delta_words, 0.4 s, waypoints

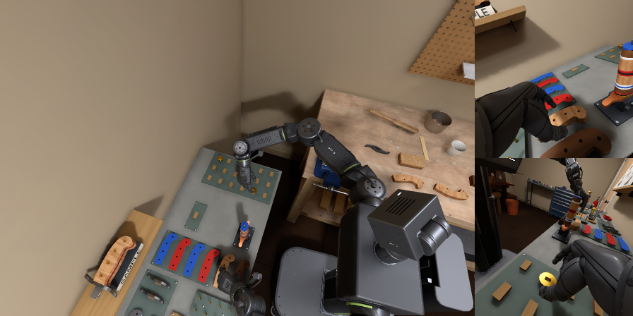R 65 1084 498, 40 91 -15, -27 -4 -96, 30, tips 12 10 104, 13 69 105, 5 36 62, -8 34 55, -18 33 50. L -35 1039 127, 10 92 39, 93 5 -37, 24, tips 13 -14 104, 13 -64 106, 6 -36 62, -8 -34 55, -18 -33 50. Base. Camera 1122, -1 86 51, 100 1 0

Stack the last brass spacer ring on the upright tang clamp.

R left 2 down 29 near 9 tipaway 0 close 1t500500500i500500500m500500500r500500500l500500499 L right 0t500500500i500500500m500500500r500500499l500500500 B500500500
